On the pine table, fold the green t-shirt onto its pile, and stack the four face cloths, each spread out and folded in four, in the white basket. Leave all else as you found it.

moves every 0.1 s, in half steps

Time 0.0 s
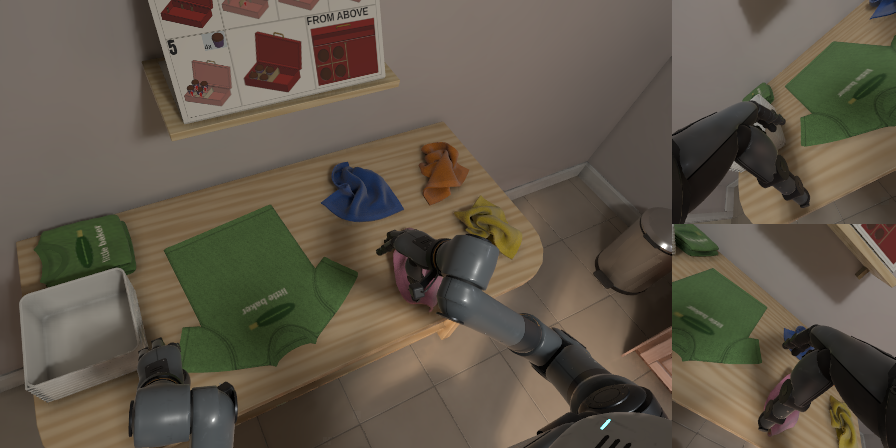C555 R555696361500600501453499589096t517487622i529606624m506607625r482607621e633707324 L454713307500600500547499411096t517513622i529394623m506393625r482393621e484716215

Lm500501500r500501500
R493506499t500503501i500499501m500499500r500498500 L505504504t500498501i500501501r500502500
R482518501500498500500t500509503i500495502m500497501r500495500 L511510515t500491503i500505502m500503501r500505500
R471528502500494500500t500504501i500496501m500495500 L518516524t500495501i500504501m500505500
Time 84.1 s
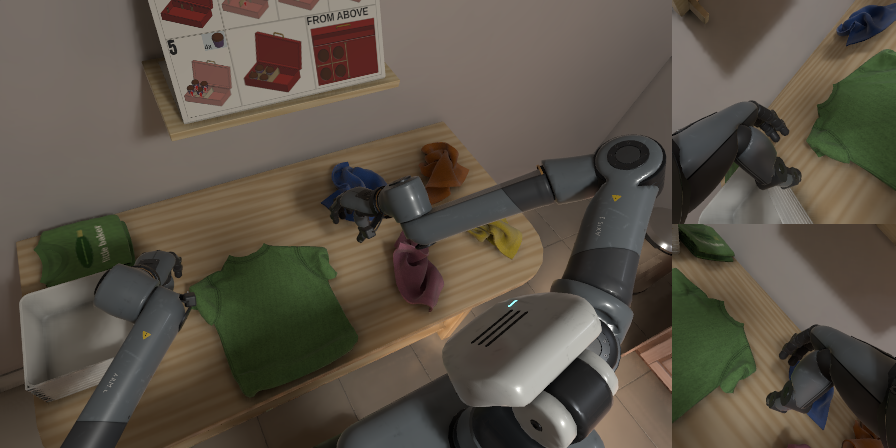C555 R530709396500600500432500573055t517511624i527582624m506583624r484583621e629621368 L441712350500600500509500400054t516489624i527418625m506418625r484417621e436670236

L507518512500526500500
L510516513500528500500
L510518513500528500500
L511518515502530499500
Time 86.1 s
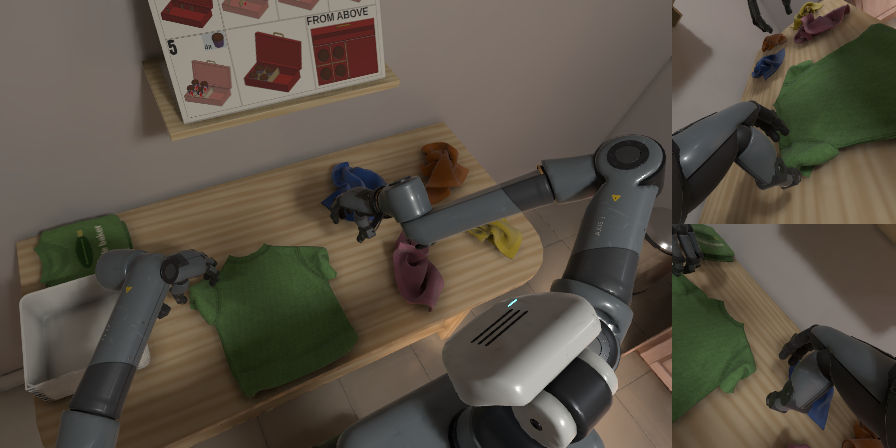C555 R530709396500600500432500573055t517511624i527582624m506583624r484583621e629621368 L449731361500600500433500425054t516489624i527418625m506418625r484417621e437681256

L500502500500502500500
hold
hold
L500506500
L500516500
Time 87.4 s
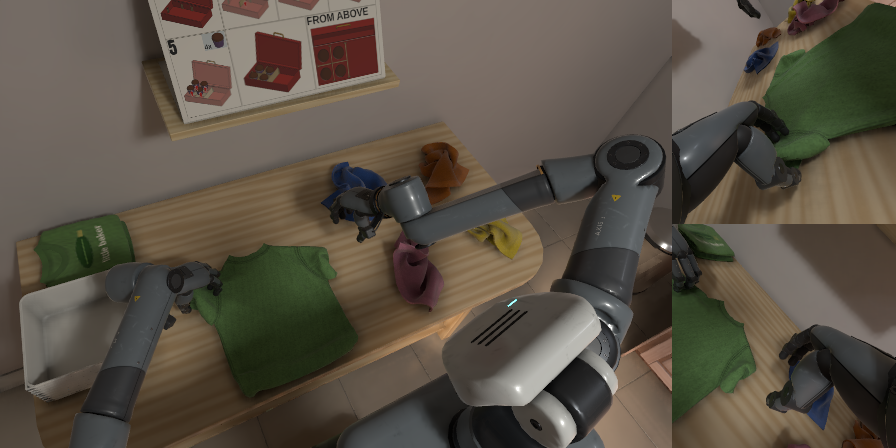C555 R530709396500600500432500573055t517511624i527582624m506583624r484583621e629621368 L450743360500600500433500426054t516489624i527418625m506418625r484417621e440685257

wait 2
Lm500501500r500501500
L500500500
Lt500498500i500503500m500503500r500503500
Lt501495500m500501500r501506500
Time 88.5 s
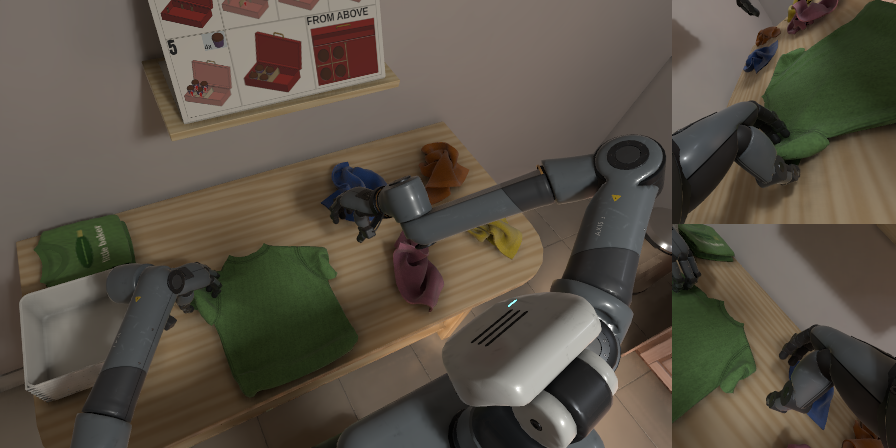C555 R530709396500600500432500573055t517511624i527582624m506583624r484583621e629621368 L450744360500600500433500426044t517483624i526423625m506422625r485425621e440685257

L503500501t500498500i500502500m500501500r500502500
Lt501491499i500506500m500504500r500503500
Lt500501500i500502500m500504500r500501500
Lt500494499i500504499m500502499r500503500
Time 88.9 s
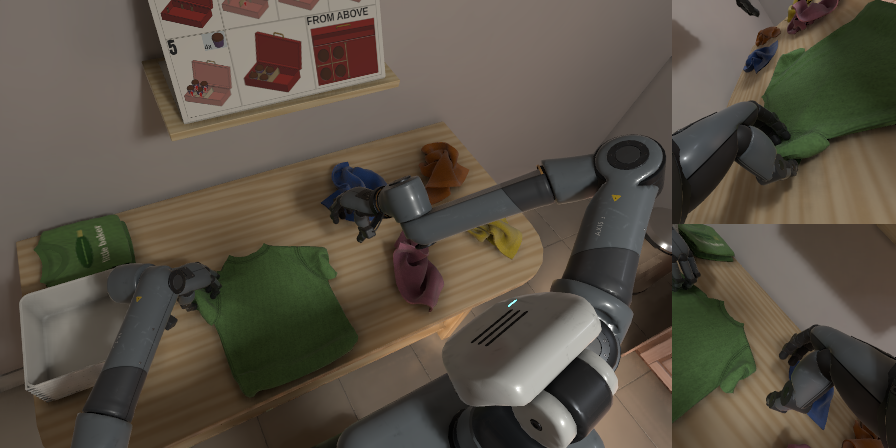C555 R530709396500600500432500573055t517511624i527582624m506583624r484583621e629621368 L450744360500600500433500426033t517477623i526428624m506426624r485428621e440686257

Lt501487497i499508498m500504499r500504500
Lt501480495i499511498m500505499
Lt503472490i499516496m500509498r500503500
Lt503476490i499515496m500509498r500503500
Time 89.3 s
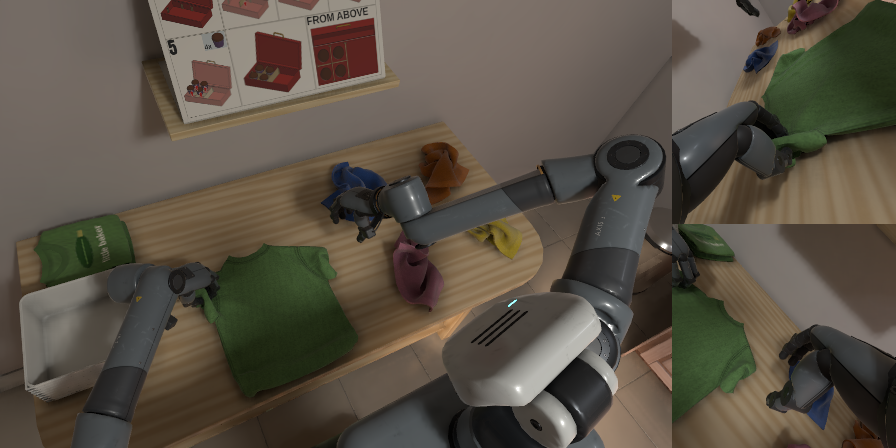C555 R530709396500600500432500573055t517511624i527582624m506583624r484583621e629621368 L450744360500600500433500426002t518455617i525439622m506433623r486432621e440686257

Lt502482492i499513496m500509498r500505500
Li499513496m500507499r500505500
Lt503484493i499515495m500506499r500505500
Lt503483492i499517494m500506499r500504500
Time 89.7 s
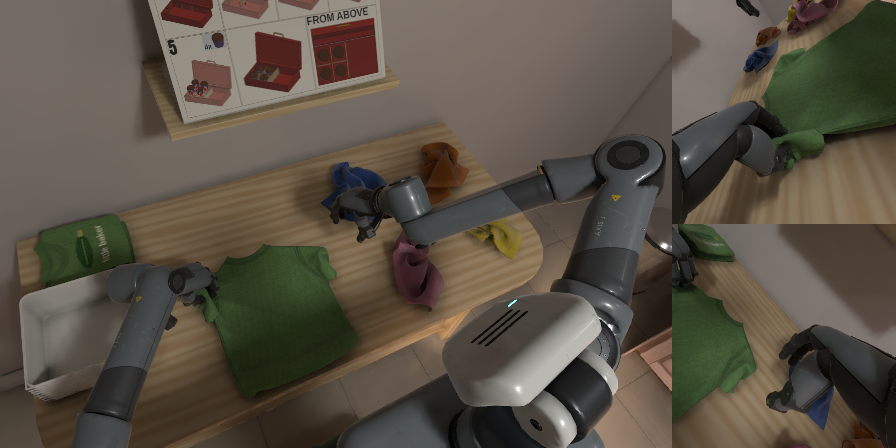C555 R530709396500600500432500573055t517511624i527582624m506583624r484583621e629621368 L450744360500600500433500426000t518453618i525438623m506438622r486437621e440686257

Lt503482492i499518494m500506499r500504500
Lt503482491i498519493m500507498r500503500
Lt503481490i498520492r500503500
Lt503480490i498521492m500508497r500503500
hold
Lr500502500
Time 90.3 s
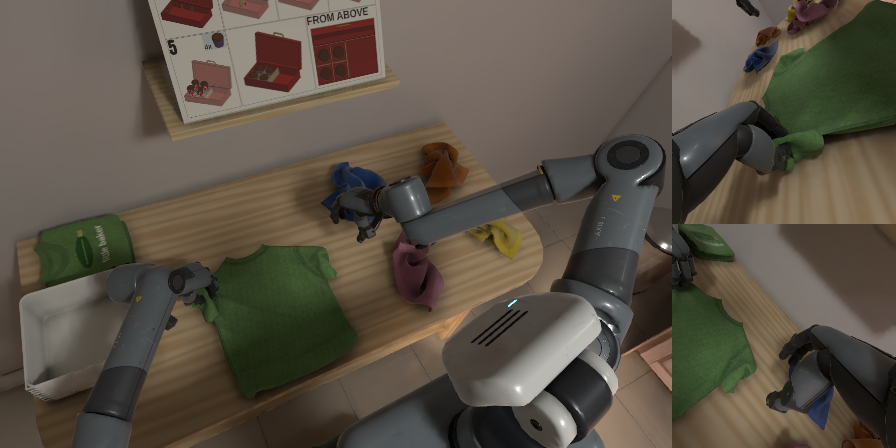C555 R530709396500600500432500573055t517511624i527582624m506583624r484583621e629621368 L450744360500600500433500426000t517453619i525439625m506439623r487443621e440686257

Lt504479489i498522491m500509497r500502500
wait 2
Lt504478488m500510496r500501500
Lr500501500
Li498523491
Lr500501500
Lt504477488
Li498523490m500510496r500502500
hold
Lt505476487
L503494501i498524490
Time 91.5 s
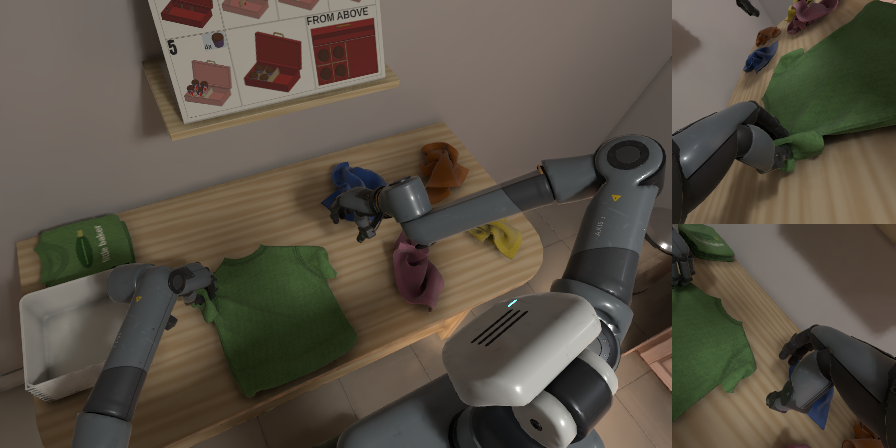C555 R530709396500600500432500573055t517511624i527582624m506583624r484583621e629621368 L450744360500600500433500426000t517453620i525439625m506440624r487446621e440686257

L504490502500502500500
L505484504m500511495
L505480504500502500500
L505476504
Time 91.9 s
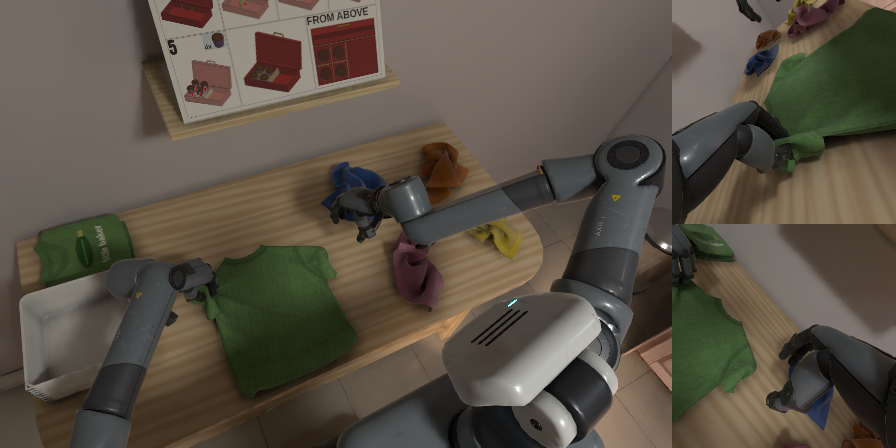C555 R530709396500600500432500573055t517511624i527582624m506583624r484583621e629621368 L451740361500600500432500427000t517453620i525439626m506440624r487446621e440685257

L506476506500504500500
L508476507
L508476507500504500500
L508478507
